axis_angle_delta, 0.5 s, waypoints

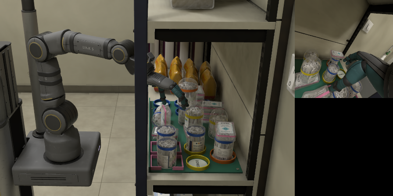R 461 -179 148, 38 10 -92, 70 -69 21, 75, tips 12 -4 105, 18 83 106, 3 83 106. Base. Camera 399 -1247 631, -2 92 -40, 100 2 0

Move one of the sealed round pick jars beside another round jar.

position: -2.5 -10.6 -4.3; rotation: 0.03 -0.01 -1.00 14.7; gripper: 7.5; thumb: 0.0 0.0 0.0; index: 0.0 0.1 0.1; middle: 0.0 0.0 0.0
base: 0.0 0.0 0.0
